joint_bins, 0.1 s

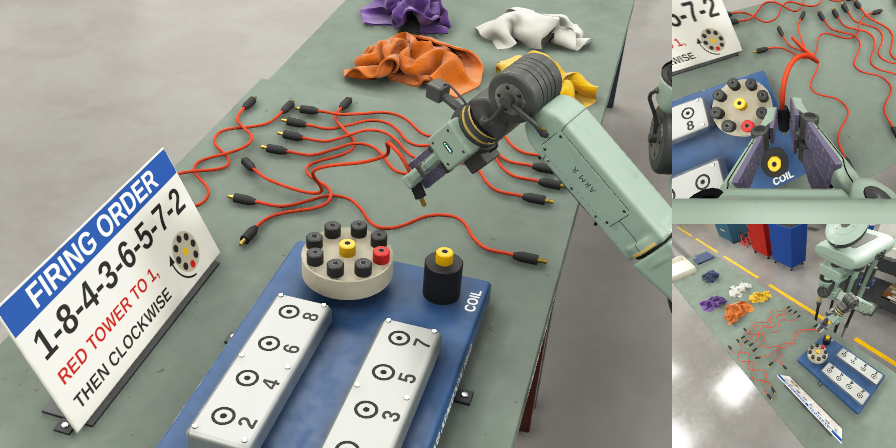R joints -110 81 52 120 73 87 3, 563 272 215, 60 -20 -77, -29 -96 2, 15. Torso joints 619. Base. Camera 176 1351 911, 36 -74 -57, -90 -44 0

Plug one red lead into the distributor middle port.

131 116 125 116 127 121 149 1 128 128 128 128
